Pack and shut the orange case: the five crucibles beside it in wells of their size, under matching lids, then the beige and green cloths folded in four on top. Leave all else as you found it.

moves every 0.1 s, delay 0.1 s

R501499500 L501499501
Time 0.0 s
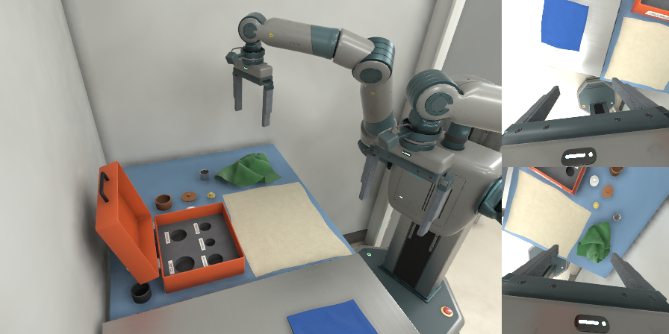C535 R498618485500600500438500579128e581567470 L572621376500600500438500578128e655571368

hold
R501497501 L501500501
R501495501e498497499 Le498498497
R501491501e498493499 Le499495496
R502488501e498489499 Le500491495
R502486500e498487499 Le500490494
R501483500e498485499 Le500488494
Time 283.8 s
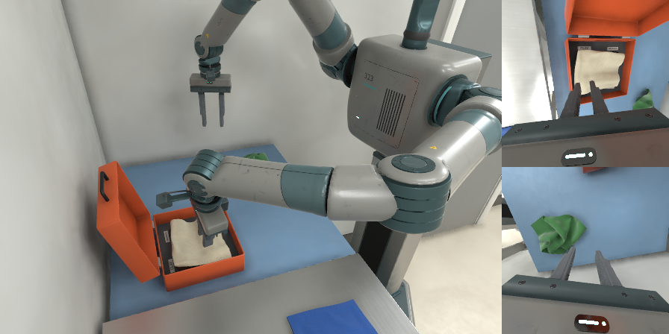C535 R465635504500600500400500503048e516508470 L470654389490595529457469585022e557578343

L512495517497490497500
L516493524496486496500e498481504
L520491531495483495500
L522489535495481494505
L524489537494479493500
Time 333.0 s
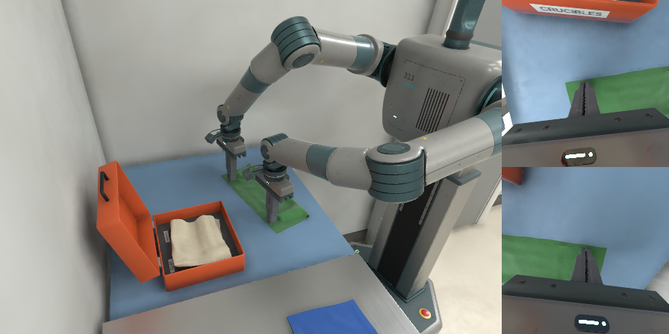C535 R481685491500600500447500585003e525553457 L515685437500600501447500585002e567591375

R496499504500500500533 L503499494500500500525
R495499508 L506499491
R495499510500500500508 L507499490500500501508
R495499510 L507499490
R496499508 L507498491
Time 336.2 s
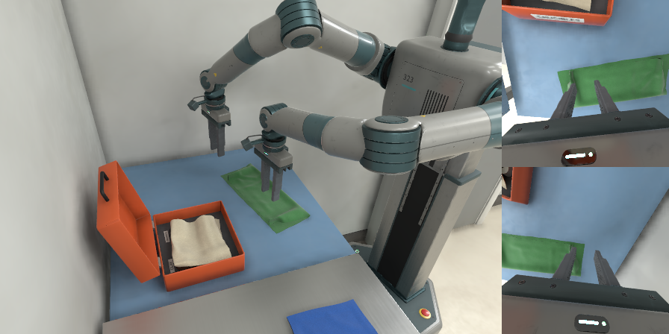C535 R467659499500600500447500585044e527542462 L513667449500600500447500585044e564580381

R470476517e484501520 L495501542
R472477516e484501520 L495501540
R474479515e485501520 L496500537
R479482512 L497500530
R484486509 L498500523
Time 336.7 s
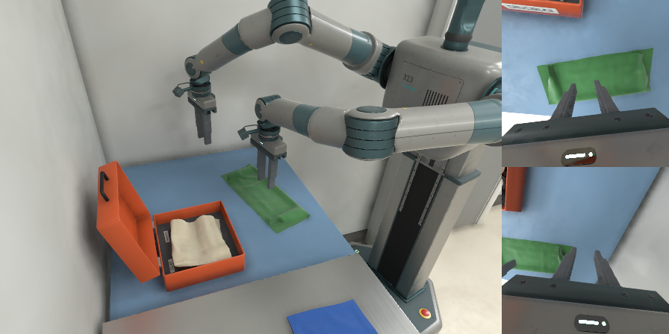C535 R456651506500600500447500585044e522541469 L511668465500600500446500584044e559582395

hold
L500499506
hold
hold
hold
L502499500
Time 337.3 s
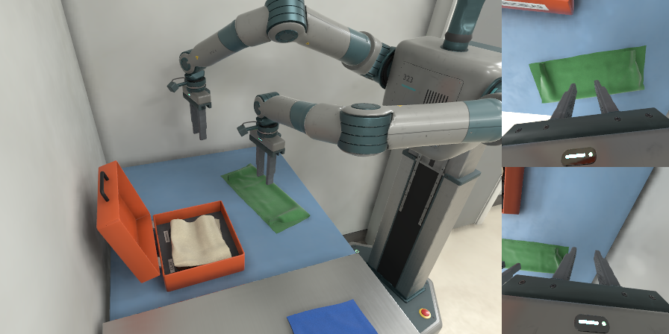C535 R452648507500600500447500585044e520541472 L510668469500600500446500584044e558582401

R503499499 L503499500 B501499500
R505499499 L505499499 B502498500
R506499498 L507499498 B504497500
R508499498 L508499498 B505496500
R510498498 L511499498 B506495499
R513498498 L513499498 B507495499
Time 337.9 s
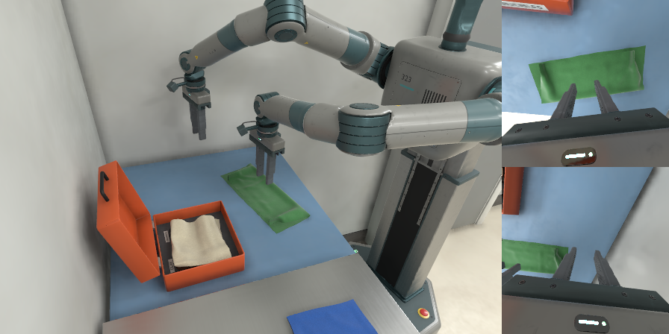C535 R452648507500600500447500585044e519541472 L510668469500600500446500584044e556582400

R515498498 L515499498 B509494500
R517499497 L516499497 B510493500
R518499496 L517499496 B510492499
R519499496 L519499497 B511491499
R521498496500499500500 L521499497 B512491500
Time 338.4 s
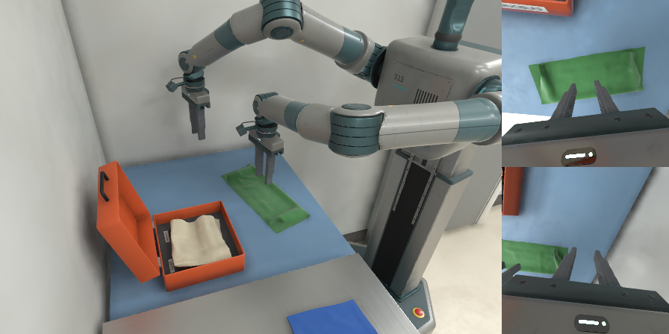C535 R451648507500600500447500585044e516538470 L509668469500600500446500584044e551581398

R522498496 L522499496 B512491500
R523499495 L523499495 B512490499
R524499495 L524498496500499500500 B513489499
R524499496 L524499497 B514489499
R523499496e510493493 L524499496 B514490499
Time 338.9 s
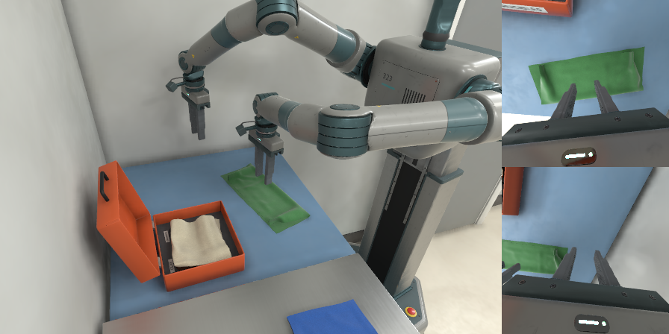C535 R451648507500600500447500585044e512535468 L509668469500600500446499584044e544580395

R524499496 L524499495 B514490499
R525498495 L525499495 B514490499
R525498495 L525499496 B513489499
R523498495 L524499496 B513490499
R523499496 L523499497 B512490500
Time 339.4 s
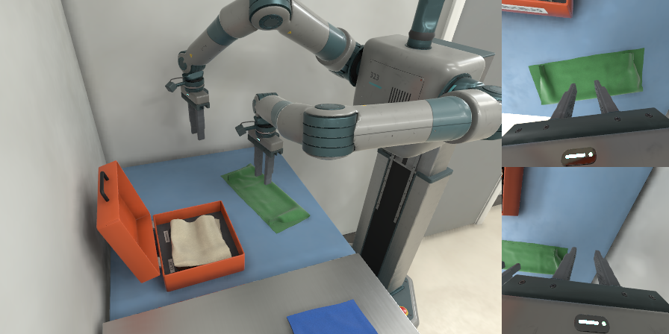C535 R451648507500600500447500585044e508532467 L509668469500600500446500584044e536579392

R522499496 L522499496 B512491500
R521499495 L521499496 B511491500
R520498496 L520499496e503496493 B511492499
R518499497500499500500e507496497 L519499497 B510493499
R517499497 L517499497 B509494499
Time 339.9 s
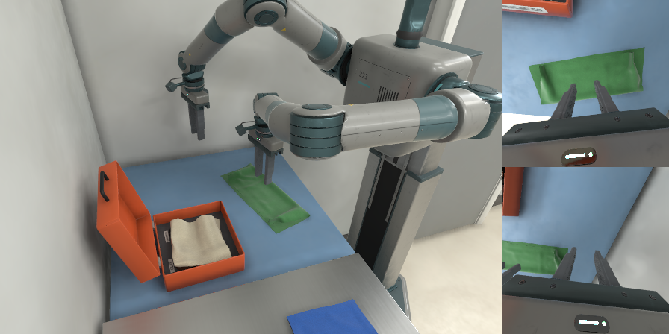C535 R451648507500600500447500585044e505530465 L509668469500600500446500584044e529578390

R516499497 L515499497 B507494500
R514498497 L514499497 B506494500
R512498498 L512499498 B505496500
R509499499 L510499499 B505497499
R507499498 L507499498
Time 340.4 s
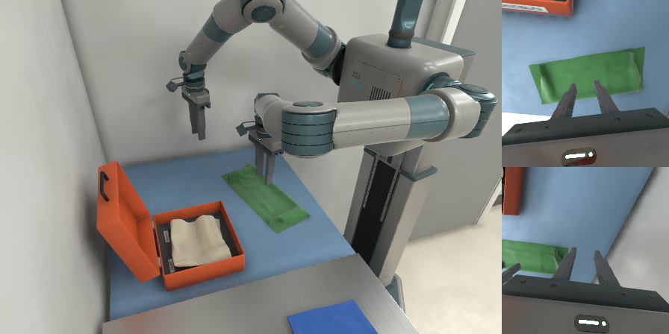C535 R451648507500600500446500584044e503527465 L510668469500600500446500584044e525576389

R505499499 B502499500
hold
L503499500
hold
hold
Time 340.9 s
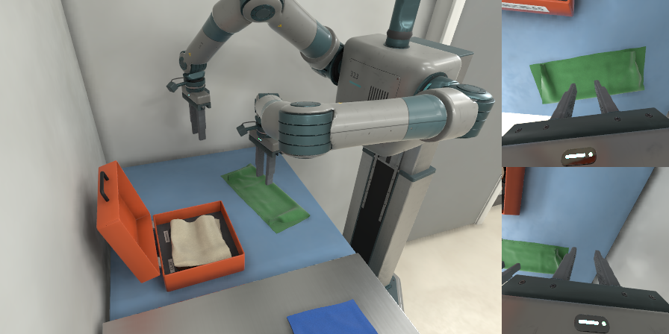C535 R452648507500600500447500584044e503527464 L510668469500600500446500584044e524576389

hold
L501503500
L501507500
L502514500
L502520500
L502526501
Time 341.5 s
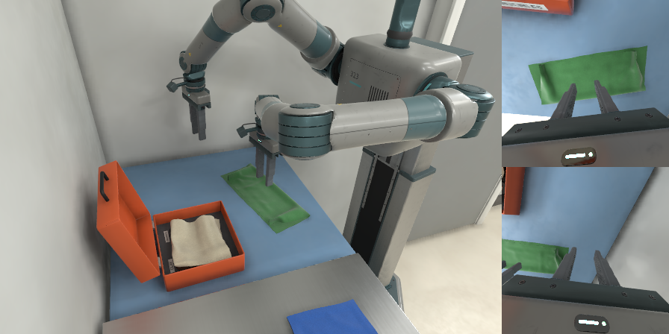C535 R452648507500600500447500584044e503527464 L510670469500600500446500584044e524578389

L502529501
L502529501
L502527501
L502522500
L501517500
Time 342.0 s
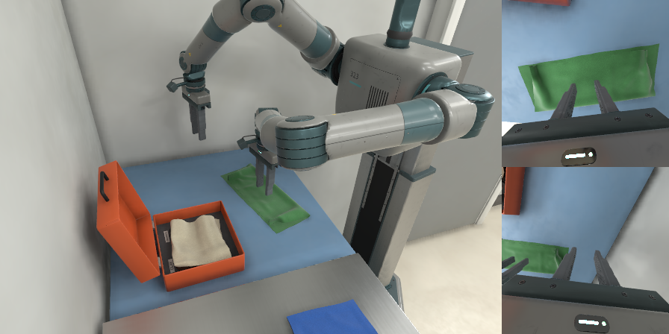C535 R452648507500600500447500584044e503527464 L510681469500600500446500584044e523585390

L501513500
L501510500
L501507500
L501505500
hold
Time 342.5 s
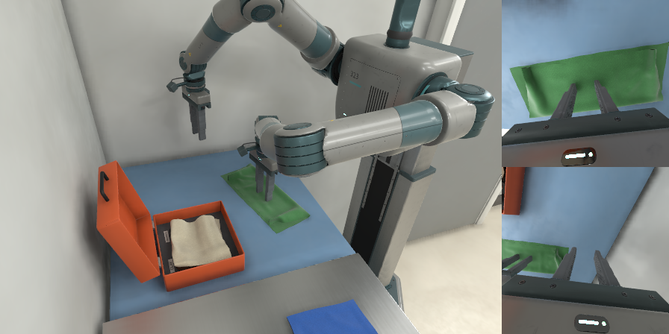C535 R452648507500600500447500584044e503527464 L510686469500600500446500584044e523589391

hold
L501501499500500500496
hold
hold
hold
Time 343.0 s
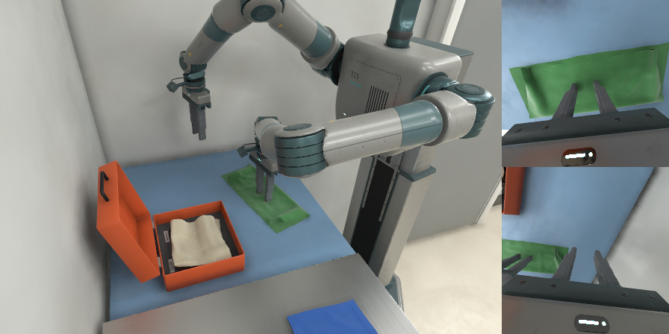C535 R452648507500600500447500584044e503527464 L510687469500600500446500584040e523590391

L501501500500500500496
hold
L501501500500500500497
hold
L502501499500500500496
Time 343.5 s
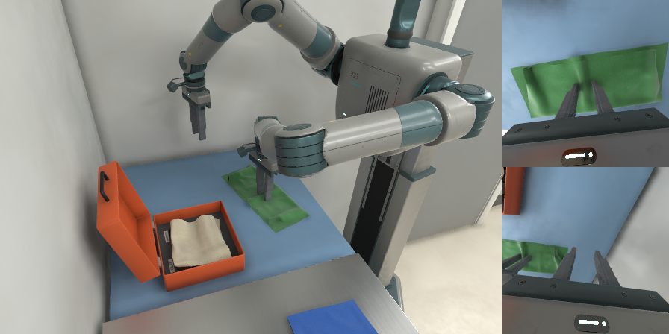C535 R452648507500600500447500584044e503527464 L510687469500600500446500584033e523590391

hold
L502501499500500500496
hold
L501501500500500500497
hold
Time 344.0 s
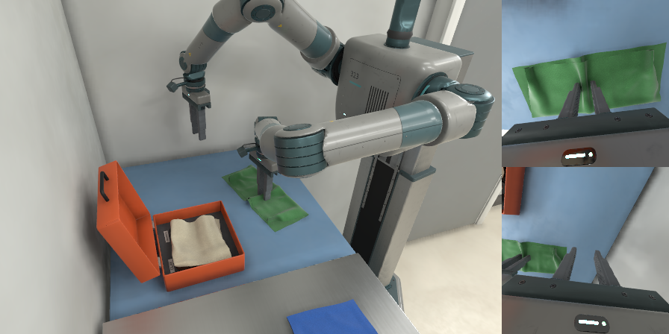C535 R452648507500600500447500584044e503527464 L510687469500600500446500584023e523590391

L501501500500500500496
hold
L502501500500500500496
hold
L502501499500500500496
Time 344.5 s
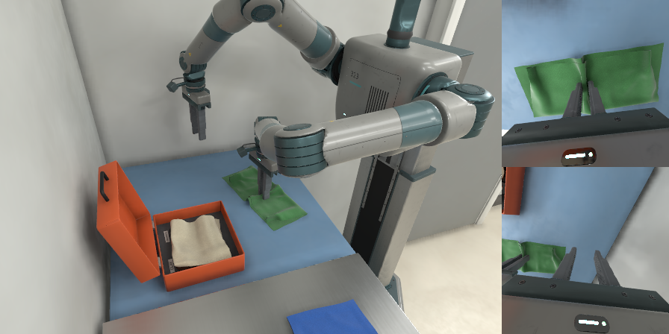C535 R452648507500600500447500584044e503527464 L510687469500600500446500584016e523590391

hold
L502501499500500500494
L501501500500500500494
hold
hold
hold
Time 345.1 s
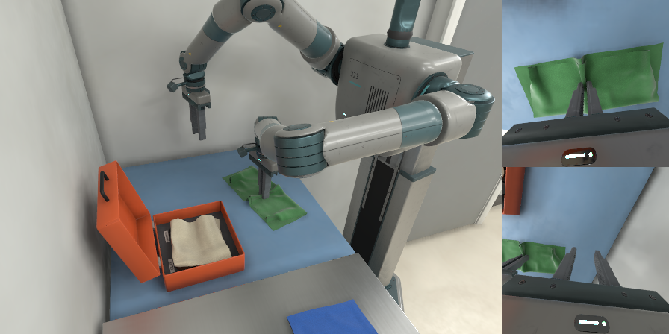C535 R452648507500600500447500584044e503527464 L510687469500600500446500584009e523590391

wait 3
L502500499
L502498499
L502495499
L501491500
L501486500
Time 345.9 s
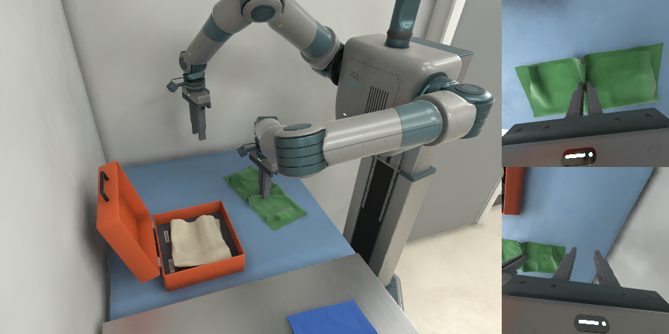C535 R452648507500600500447500584044e503527464 L510687469500600500446500584009e523590391

L501481500
L501475500
L501470500
L501466500
L501464500
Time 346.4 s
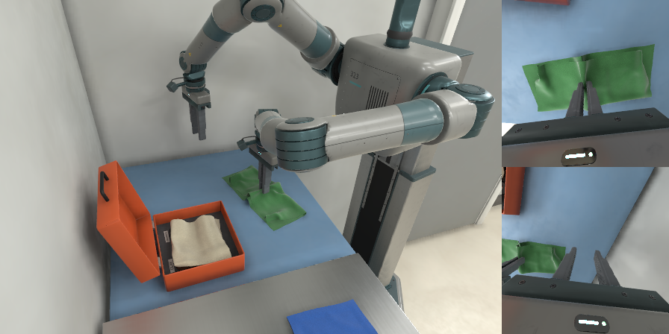C535 R452648507500600500447500584044e503527464 L510679469500600500446500584009e523585390

L500463499
L500462499500501500500e503474496
L500462499e503474498
L500462499e504472497
L499462499500501500500e504476497
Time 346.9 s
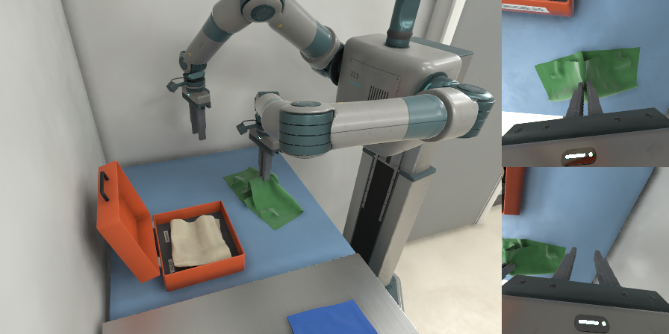C535 R452648507500600500447500584044e503527464 L510665469500600500447500585009e524575389

L498462498500502500500e505477496
L497462498500503500500
L496463498
L496463499500503500500
L496464498500503500500
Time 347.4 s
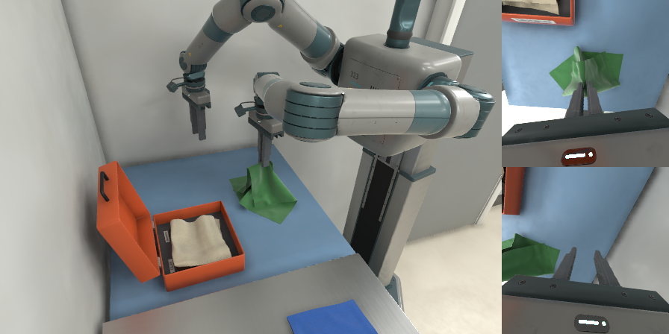C535 R452648507500600500447500584044e503527464 L508651468500600500449500586009e526566388

L493466497500503500500
L489469496500504500500
L484472494500504500500
L481476493500505500500
L479479493500505500500
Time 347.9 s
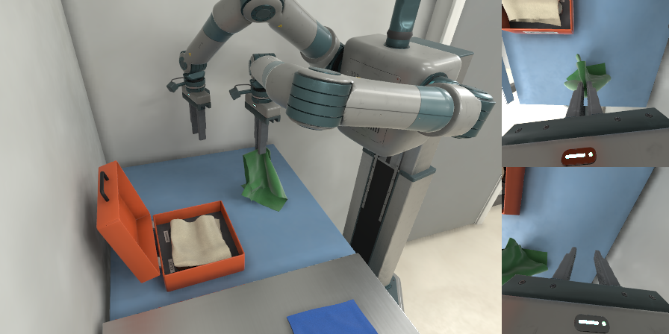C535 R452648507500600500447500584044e503527464 L505639467500600500453500588009e528559387

L479482493500505500500
L483485494500504500500
L488488496500503501500
L493493497
L497496499
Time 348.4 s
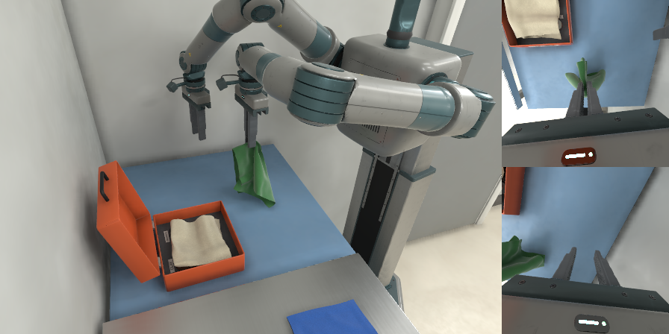C535 R452648507500600500447500584044e503527464 L497632465501600500458500591009e528557387

hold
hold
hold
hold
hold
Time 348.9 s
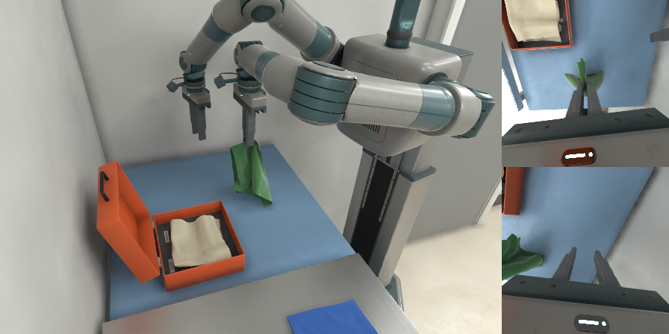C535 R452648507500600500447500584044e503527464 L496631465500600500459500591009e529557387

hold
hold
hold
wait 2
L502502499
L502507498
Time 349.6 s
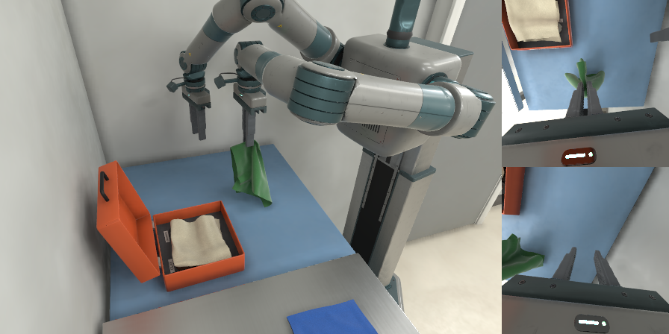C535 R452648507500600500447500584044e503527464 L496631465500600500459500591009e529557387

L502514496500501500500
L503520495
L502524496500502500500
L502526499e497514499
L499527505
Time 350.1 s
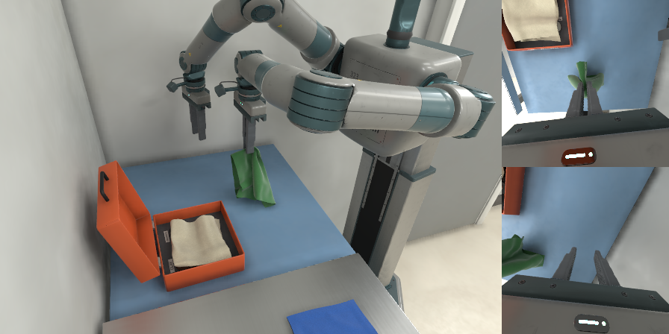C535 R452648507500600500447500584044e503527464 L496638463500600500460500592009e528560385

L498526512500501500500
L495525518500501500500
L494524521500502500500
L493524524
L493524524
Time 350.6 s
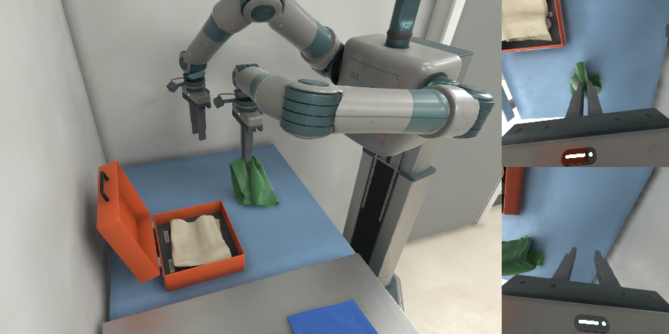C535 R452648507500600500447500585044e503527464 L494648469500600500462500592009e525566390

L493524525500501501500
L493524525
L493524524500501501500
L493525524
L494525523500501500500
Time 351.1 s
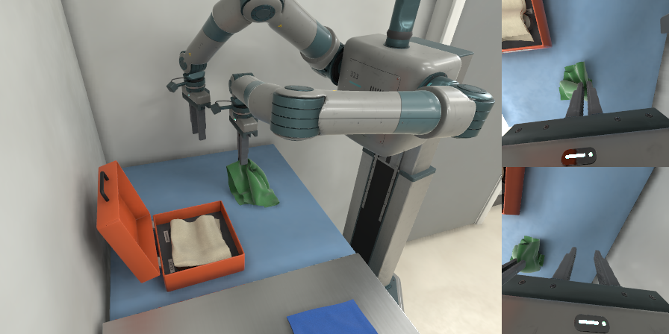C535 R452648507500600500447500584044e503527464 L491658478500600500463500593009e521573400

L494525522
L495525521
L495525519
L495525519
L495524517
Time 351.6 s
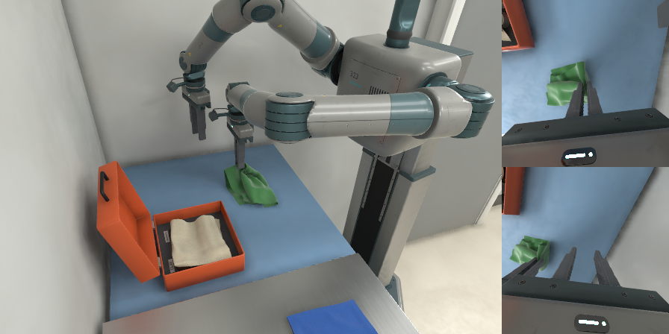C535 R452648507500600500447500584044e503527464 L489668487501600500464501593009e518580409

L496524516
L496523514
L497522512
L498521510
L498519508
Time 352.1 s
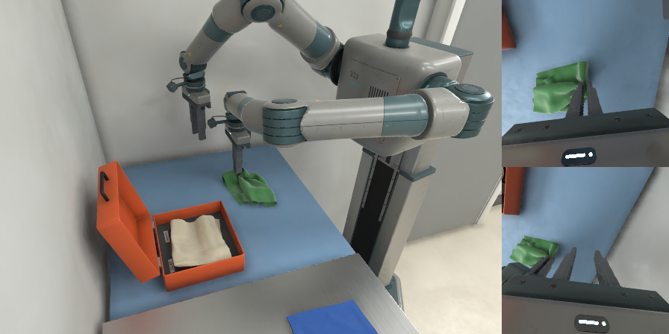C535 R452648507500600500447500584044e503527464 L487677492501600500464501593009e517587416

L499517508
L499514506
L500510504
hold
L501502501
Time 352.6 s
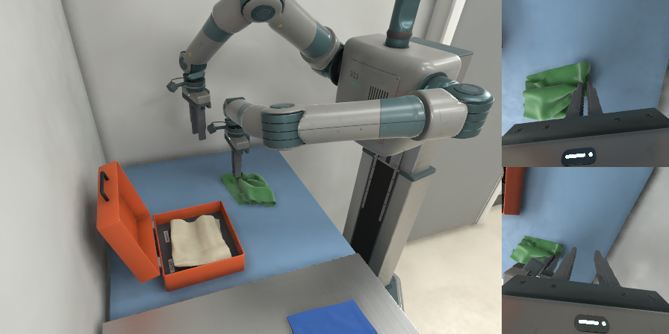C535 R452648507500600500447500584044e503527464 L486683495500600500464500593009e517592420

hold
hold
hold
L501499500500500500505
hold
L501499500500500500506
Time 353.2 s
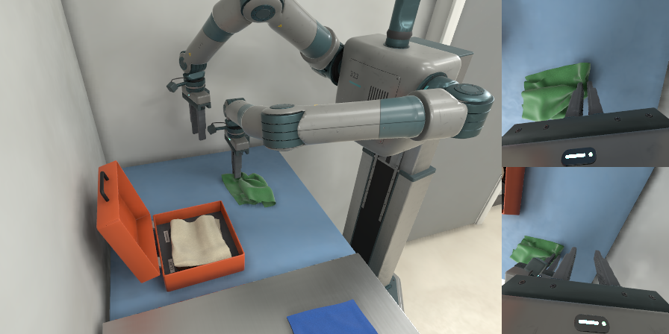C535 R452648507500600500447500584044e503527464 L486684495500600500464500593014e517592421

hold
L501499499500500501506
hold
L502497499
L502492500
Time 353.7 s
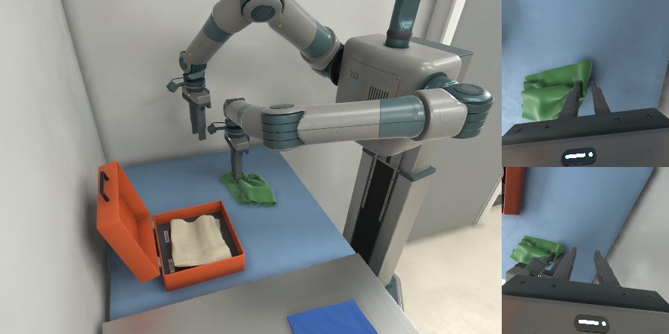C535 R452648507500600500447500584044e503527464 L486684495500600500464500593026e517592421

L502485500500500500504
L502477499
L501471497500501500505
L502468491500502500500
L502468484500503500506
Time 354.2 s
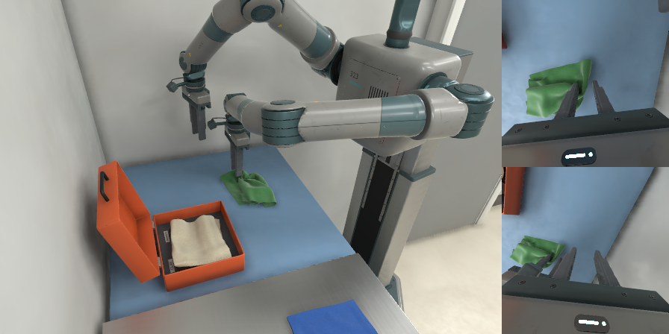C535 R452648507500600500447500584044e503527464 L486679495500600500464500593035e517588420

L503470475500504500500
L503473469500506500503
L504478465500507500500
L505484463500507499500
L506492462500507499500
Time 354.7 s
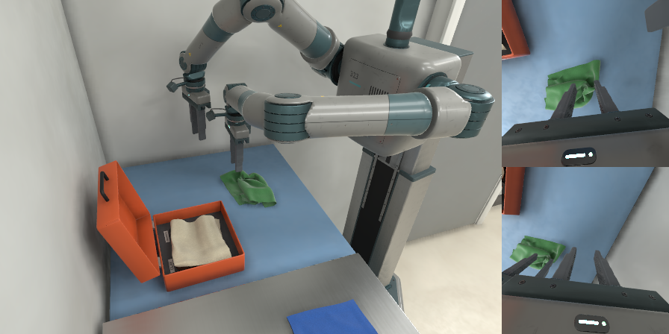C535 R452648507500600500447500584044e503527464 L486668486499600500469500595044e518581410

L507498462500507499500
L507502464500507500500
L507504467500507500500
L506505473500506500500
L505504480
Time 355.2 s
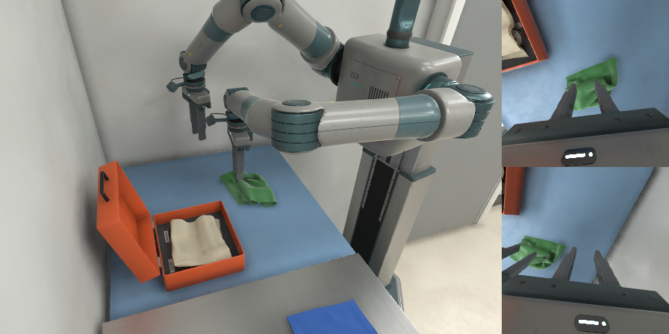C535 R452648507500600500447500584044e503527464 L488667472500600500479500598044e521580397

L503502487
hold
hold
hold
hold
